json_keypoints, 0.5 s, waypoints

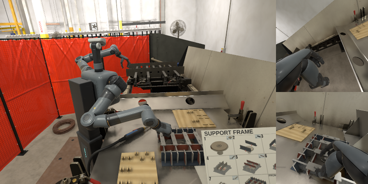R 154 -519 122, 31 36 -88, 67 -74 -7, 26, tips 17 17 124, 26 75 125, 6 43 74, -13 40 66. L 515 241 425, 0 -1 -100, -92 39 0, 45, tips 17 -16 123, 26 -78 125, 6 -77 125, -15 -78 121. Base. Camera -541 -1021 714, 65 68 -34, 70 -71 -5
{"right": {"points": [116.3, -562.0, 227.1, 138.8, -501.8, 123.2, 169.3, -535.8, 120.2], "thumb": [17.4, 16.9, 123.9], "index": [26.1, 75.0, 124.8], "middle": [5.6, 43.3, 74.3], "ring": [-13.1, 40.4, 66.3]}, "left": {"points": [514.6, 241.9, 544.7, 484.6, 253.5, 424.6, 544.5, 228.5, 424.8], "thumb": [17.2, -16.2, 123.2], "index": [26.4, -77.8, 124.6], "middle": [5.6, -77.3, 124.8], "ring": [-15.4, -78.1, 120.6]}, "base": [0.0, 0.0, 0.000]}

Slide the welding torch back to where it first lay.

{"right": {"points": [185.6, -532.3, 242.6, 183.8, -482.9, 130.9, 228.1, -495.4, 134.2], "thumb": [17.3, 17.0, 123.9], "index": [26.5, 74.9, 124.8], "middle": [5.6, 43.3, 74.4], "ring": [-13.3, 40.4, 66.4]}, "left": {"points": [514.8, 241.5, 544.8, 484.8, 253.2, 424.7, 544.7, 228.2, 424.9], "thumb": [17.1, -16.3, 123.2], "index": [26.6, -78.5, 124.6], "middle": [5.6, -77.5, 124.8], "ring": [-15.4, -78.1, 120.4]}, "base": [0.2, 0.0, 0.000]}
